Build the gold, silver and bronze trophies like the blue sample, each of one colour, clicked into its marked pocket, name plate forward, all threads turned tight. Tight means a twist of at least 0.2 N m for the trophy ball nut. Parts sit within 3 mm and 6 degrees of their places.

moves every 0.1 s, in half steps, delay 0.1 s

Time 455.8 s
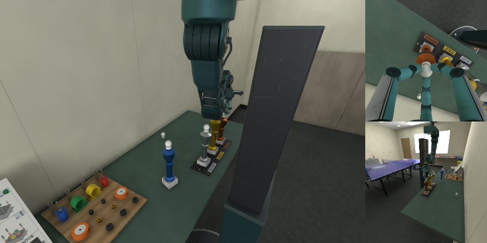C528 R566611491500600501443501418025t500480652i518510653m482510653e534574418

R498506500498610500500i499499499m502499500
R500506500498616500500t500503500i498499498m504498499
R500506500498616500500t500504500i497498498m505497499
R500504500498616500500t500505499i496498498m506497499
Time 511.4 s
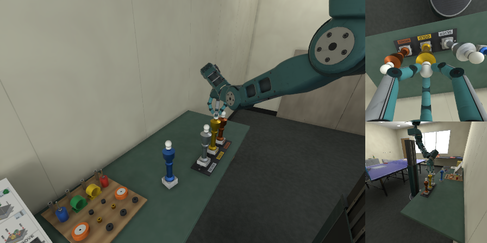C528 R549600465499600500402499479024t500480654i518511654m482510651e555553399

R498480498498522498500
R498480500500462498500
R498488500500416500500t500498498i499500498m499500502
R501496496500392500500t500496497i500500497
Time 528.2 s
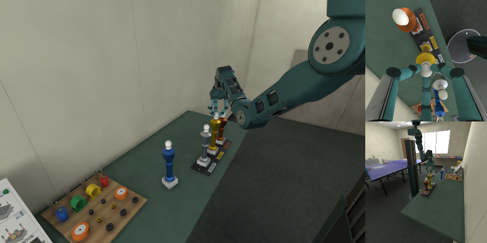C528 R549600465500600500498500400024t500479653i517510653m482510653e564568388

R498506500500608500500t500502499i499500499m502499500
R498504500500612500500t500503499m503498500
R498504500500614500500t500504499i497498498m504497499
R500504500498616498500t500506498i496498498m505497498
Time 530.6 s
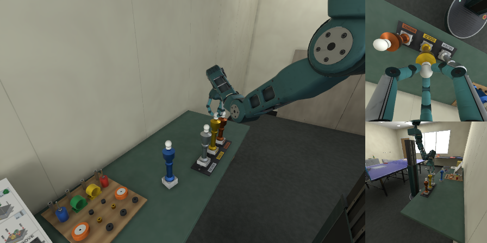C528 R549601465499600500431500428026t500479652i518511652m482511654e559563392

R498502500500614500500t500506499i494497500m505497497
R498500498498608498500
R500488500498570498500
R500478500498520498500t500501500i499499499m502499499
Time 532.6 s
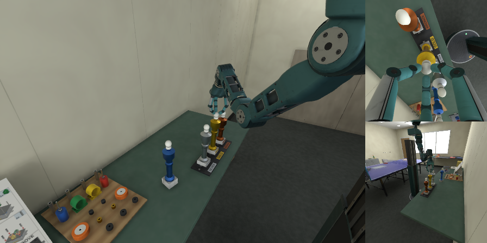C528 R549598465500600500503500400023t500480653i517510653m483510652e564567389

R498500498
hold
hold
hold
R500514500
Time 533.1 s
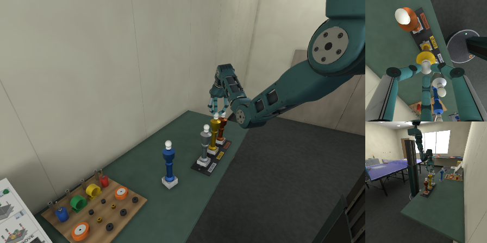C528 R549598465500600500503500400023t500480653i517510653m483510652e564567389

R500526500500508500500
R500522498500544500500
R500512498500584500500t500501500m500500501
R500506500498608500500t500503499i498499499
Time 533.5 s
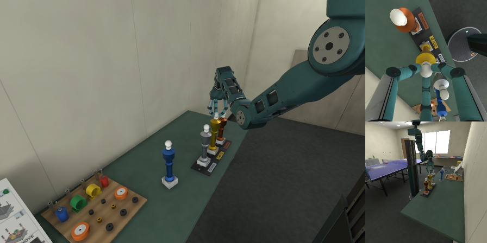C528 R549601465500600500491500400025t500479653i518510653m483510652e564567388

R498506500498614500500t500505499i497498499
R498504500498614498500t500506498i496498498m502499500
R500504498498612498500t500507498i495497498m503498500
R498504498500612500500t500508497i494497497m504497498
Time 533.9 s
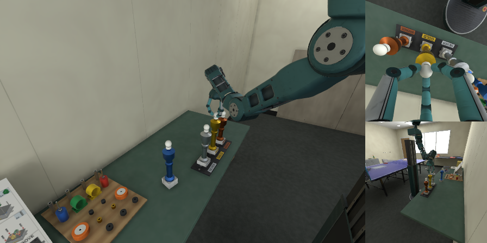C528 R549601465499600500423500436025t500479653i518510653m482511653e557560394

R498502498500604500500
R500490498498568498500
R500478498498520498500t500501500i499499500m501499499
R498478500500462500500t500500499m503498498
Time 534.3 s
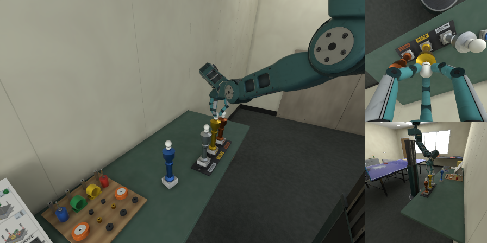C528 R549601465500600500400500498024t500480653i517510652m482511653e554547402

R498490498500416502500t500498500
R501498496498392500500m501500500
R502500498500388500500m499500500
R502500500500388500500m499501501
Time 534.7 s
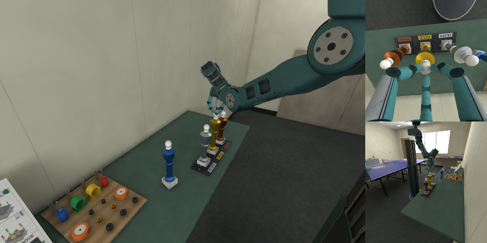C528 R549598465500600499412499452022t500480652i517510652m484509652e555556397

R502500500500390500500
R502500500502390500500
R502502500502396500500
R502514500502434500500
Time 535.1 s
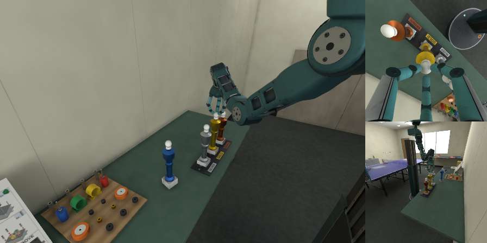C528 R549598465500600499473499404023t500480652i517510652m483510653e562566390

R500524500500482500500
R500522498498540500500
R498512498498584500500t500501500
R498506500500608500500t500503500m502499499
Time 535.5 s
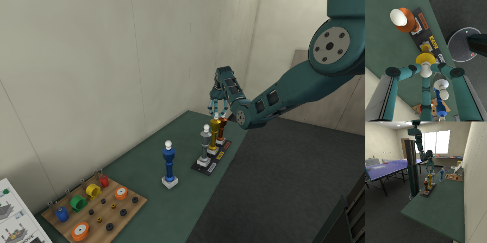C528 R549601465500600500491500400025t500479653i517510653m482510653e564567388

R498504500500614500500t500505500
R498504500500614498500t500506499m503498498
R498506500498614498500t500507498i497499499m504498498
R498506498498614500500t500507497i496498498m505497498
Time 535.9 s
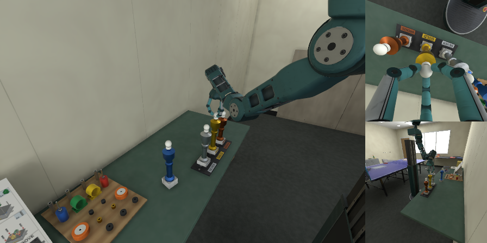C528 R549601465499600501418500443025t500480653i518511653m482510652e556557396

R498502498498608500500
R498490498498570498500
R498478498498522498500
R498480500500462500500
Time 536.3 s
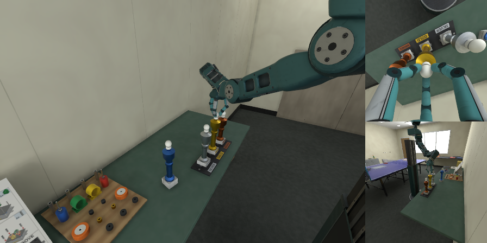C528 R549601465499600500400499498024t500481653i518510653m482510653e554547403

R498488498500416500500t500498500i500500501m500500501
R499498496500392500500t500494500
R500500498500388500500t500491501m497502501
R504502501500388498500t500498501
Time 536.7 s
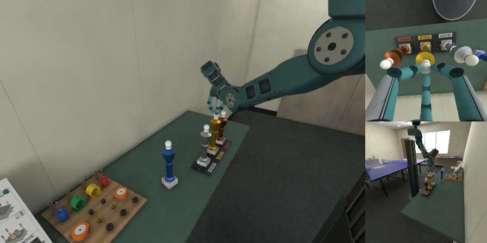C528 R548598465499600500412499452021t500481652i517510653m484509653e555556397

R502500500502390498500t500502501
R502500500502390500500t500504500i500500499
R502502498500396500500
R502514498500434500500
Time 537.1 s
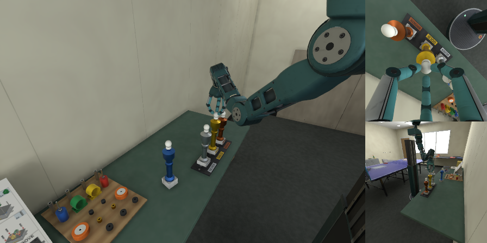C528 R549598465500600500473500404024t500479653i517510653m483510652e562566390

R500524500500482500500
R500522500500540500500
R498512498500584502500
R498506498498608500500t500502499i498499500m502499500
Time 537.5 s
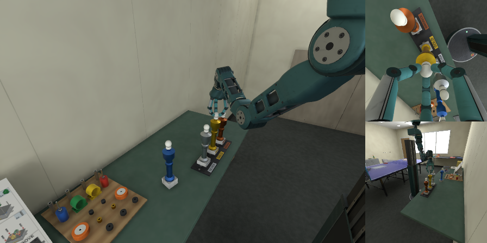C528 R549601465500600500491500400025t500479653i518510652m482510653e563567388

R498504498498614500500m503498500
R500504498498614498500t500504498i496498500m504498499
R500504498498614498500t500505498i495497500m504498499
R498504498498614498500t500506498m505497498
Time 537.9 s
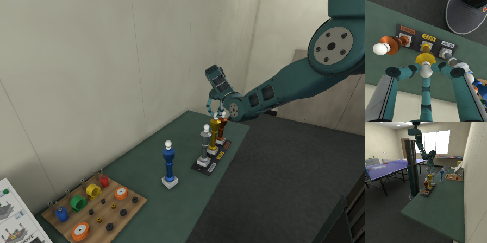C528 R549601465499600500424499435025t500479653i518510653m482510653e557560394

R500502498500606498500
R500490498500570498500
R500480498498522498500
R498480500498462500500
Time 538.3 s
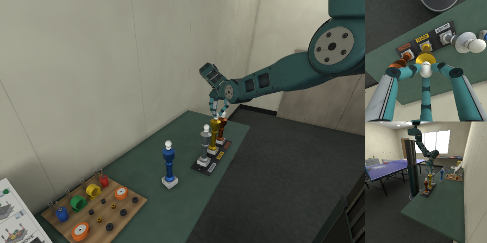C528 R549600465500600500400500498024t500480652i518510654m482510653e554547402

R498488498500416500500t500499500i500500497m500500499
R501498496502394500500t500496502i504502498
R502500498500388500500t500493503i504502498m497502501
R502500500500388498500t500498501i502501500
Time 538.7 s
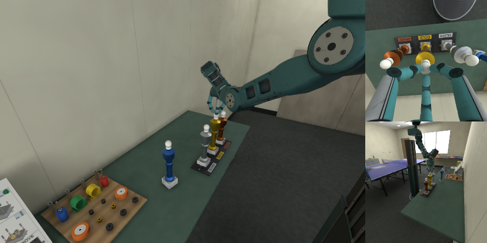C528 R549598465499600500412499452020t500481652i516509652m485509652e555556396

R502500500500390500500t500501500i499500501
R502502500500390500500t500502499
R502500500502396500500
R502498500502434500500t500501499
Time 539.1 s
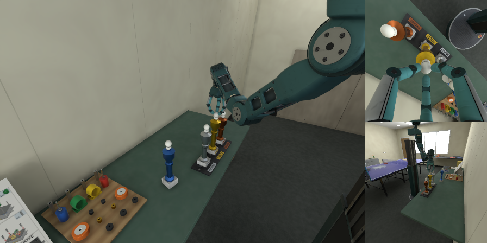C528 R549598465500600499473499404024t500479653i518510652m483510652e562565390

R500500498500474500500
R500500500
hold
R500500500
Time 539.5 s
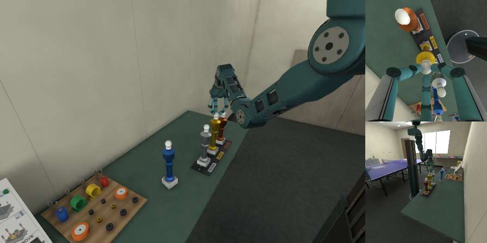C528 R549598465500600500503500400023t500480652i517510652m483510652e564567389

hold
R500508498
R500522498
R500524498500524500500
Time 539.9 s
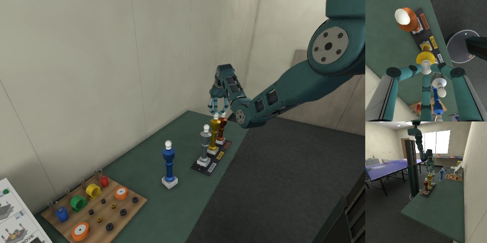C528 R549598465500600500503500400023t500480652i517510652m483510652e564567389

R500516500500566500500
R498508498498598500500
R498506500498612500500t500503500i498499500m502499500
R500504500500614500500t500505500m503498500
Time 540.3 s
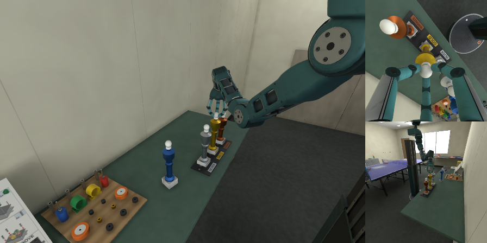C528 R549601465500600500464500407026t500478653i518510653m482510653e561566389

R500504500500614498500t500506499i496498499m504498499
R498504498498612498500t500507498i495497498
R498504498498612500500t500507497i494496497m505497497
R500498498498588500500
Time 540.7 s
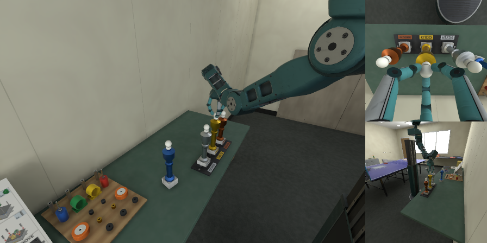C528 R549601465500600500408500461025t500480654i518510653m482510653e555555397

R500484498498548498500
R498478498498490498500
R498482498500436500500t500499500i499500500m501499500
R498494498500402502500t500496500m499501501
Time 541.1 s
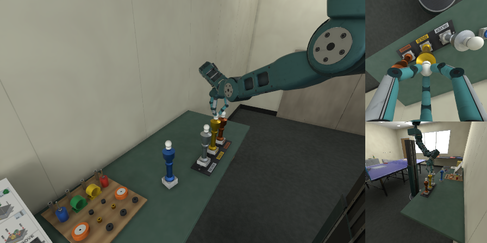C528 R549599465500600500400500495020t500482652i516509652m484509652e554547402

R500498498500390500500t500494500i503502501
R502500500500388500500t500498500i502501500
R502502500500388500500t500501500
R502502500502390500500
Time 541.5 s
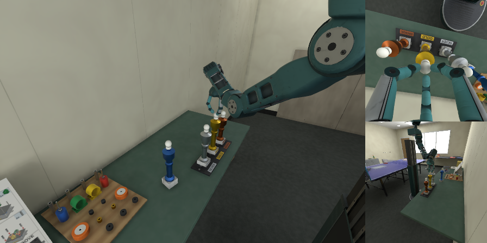C528 R549598465500600499430499428024t500478652i517510652m483510653e557561393

R502500498502390500500
R502506498500414500500t500501500
R502520500500456500500
R500524500500512500500
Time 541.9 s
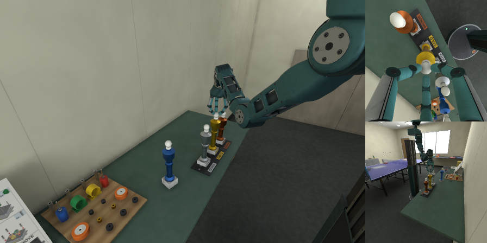C528 R549598465500600500497500400023t500480652i517510652m483510653e564567389

R498516500500566500500
R498508498498598500500i499499500
R500506498498612500500t500502500i498499500m502499499
R500506498500614500500t500504500i496498500
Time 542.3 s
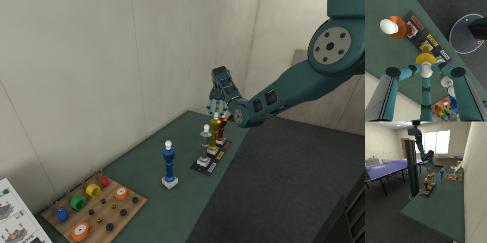C528 R549601465500600500465500407026t500479653i518511653m482510653e561566389

R498504498500614498500t500505499i495497500m503498498
R498504498498614498500t500507498i494497499
R498504500498614498500
R500496500498590498500
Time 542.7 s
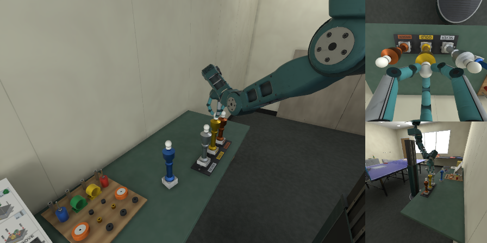C528 R549601465499600500408499461025t500479653i517510654m482510652e555555397

R500482498498548498500
R500478498500492500500
R498484500500436500500t500500499i500500498m501499500
R498494498500400500500t500497499
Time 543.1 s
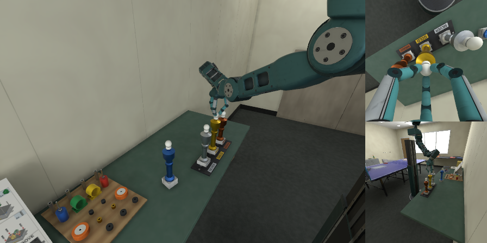C528 R549599465500600500400500495020t500482653i516509653m484509651e554548402

R500498498500390500500t500494500i503502498
R502502498500390500500t500498500i502501500
R502502500500390500500
R502500500502390500500t500502500i500500501
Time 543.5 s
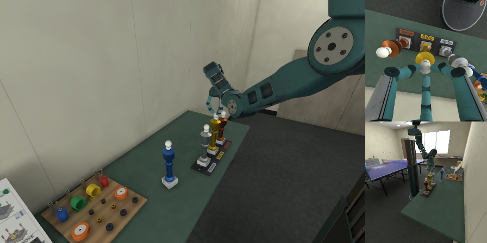C528 R549598465500600499430499428024t500478652i517510651m483510652e557561393

R502500500502388500500
R502508498502412500500
R502522498500456500500
R500524500500512500500
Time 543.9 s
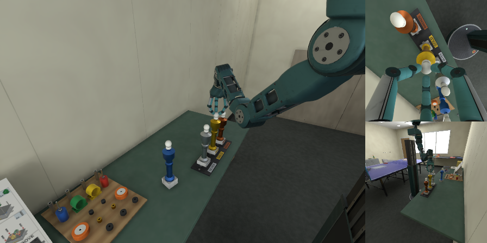C528 R549598465500600500497500400023t500480652i517510652m483510652e564567389

R498516500498566500500t500501501
R498508498498598500500
R500506498500612500500t500503501i498499501
R500504500500614498500t500506499i496498501
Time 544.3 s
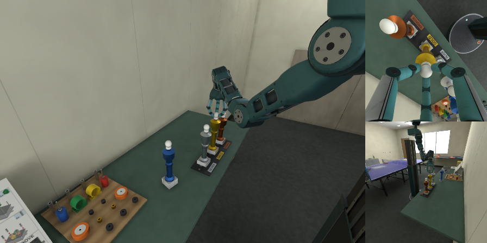C528 R549601465499600500465500406026t500478654i518511652m482510652e561566389

R500502500498614498500t500508497i495497500m502499500
R500502498498614500500t500509495i494496498m503498500
R498502498498614500500t500510494i492495496m504498500
R498494498498590498500
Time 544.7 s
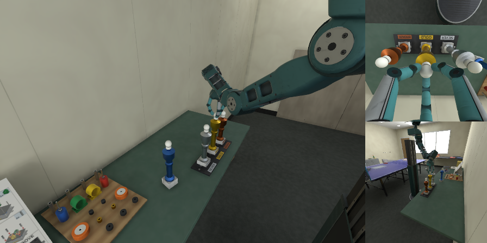C528 R549601465499600500408499461025t500479654i519511654m482510653e555555397

R498480498498548498500
R498476500500490498500t500500501i498499497m503498497
R498484500500434500500t500498502m503498496
R498494498500400500500t500495503i501501498m502499496
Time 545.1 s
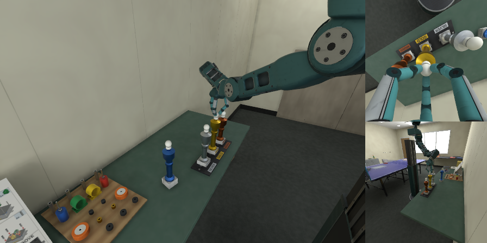C528 R549599465500600500400500495020t500483651i516509652m483510653e554547402

R500498498500390500500t500497501i502501500m499501500
R502500500502390500500t500500499i501501502m498501502
R504500501502390500500
R502500498500388500500
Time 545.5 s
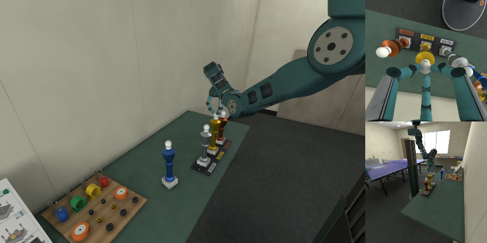C528 R549598465499600499430499428023t500479653i517510651m484509651e557561393

R502500498500388500500t500501500
R502500500502414500500
R502500500502456500500
R500500500
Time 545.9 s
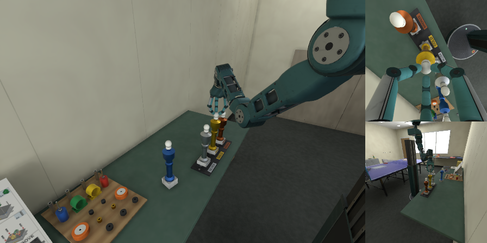C528 R549598465500600500497500400023t500480653i517510653m483510652e564567389

hold
hold
R500514500
R500526498500508500500
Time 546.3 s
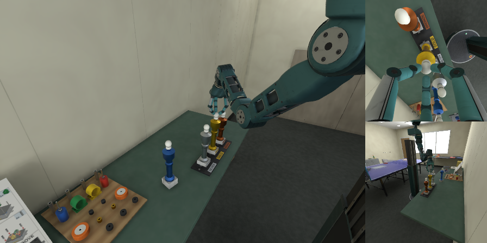C528 R549598465500600500503500400023t500480653i517510653m483510652e564567389

R500522498500544500500
R498512498498584500500
R498508500498608500500t500502499i499499499
R498504500500614498500t500504498i498499499m502499500
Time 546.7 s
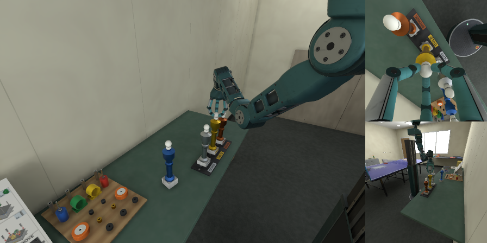C528 R549601465499600500474500404026t500478653i518510653m482510653e562567389

R500504498500614498500t500506497i497498498m503498500
R500502498500612500500t500508497i495497498m504498499
R498500498498612500500t500509496i494496497m505497498
R498496498498606498500
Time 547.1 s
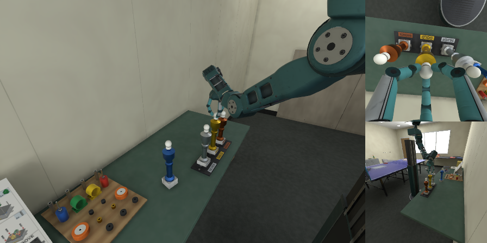C528 R549602465499600501412500452026t500479652i519511653m481511654e556558395

R498484500498568498500
R498472500500520500500t500501500i498499500m502499498
R498474500500460500500t500501501i498499500m504497497
R499488496500414500500i498499501
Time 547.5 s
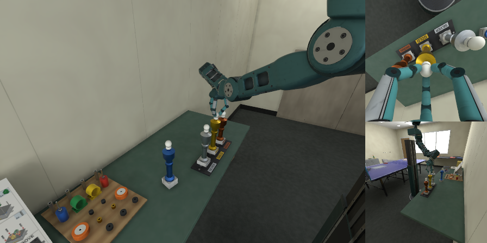C528 R549600465500600500400500499022t500481652i517510652m483510653e554546403

R501500496500392500500i500500501m500500501
R502502500500388500500i501500500m499501501
R504502503500388500500t500499499
R502500500500390500500
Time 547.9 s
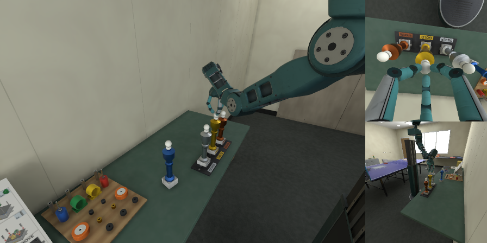C528 R549598465500600499424500435021t500481653i516509653m484509652e557559394

R502500498502390500500
R502502498502396500500
R502514500502434500500
R500524500500482500500
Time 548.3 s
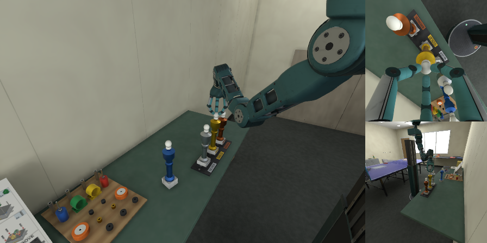C528 R549598465500600500492500400023t500480652i517510653m483510652e563567389

R500522500498540500500
R498512498498584500500t500501501
R498506498500608500500t500503501
R498504500500614500500t500505500i498499499m502499500
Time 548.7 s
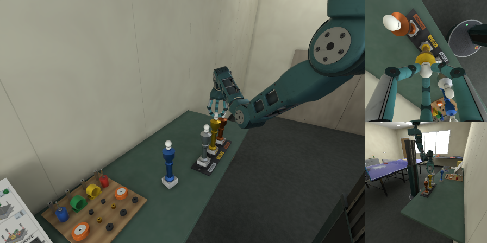C528 R549601465500600500474500403026t500478653i518510653m482510653e562567389

R500504500498614500500t500508498m503498500
R500502498498614498500t500510496i495497498
R498498498500614498500t500511495i494496498m505497499
R498494498500606498500
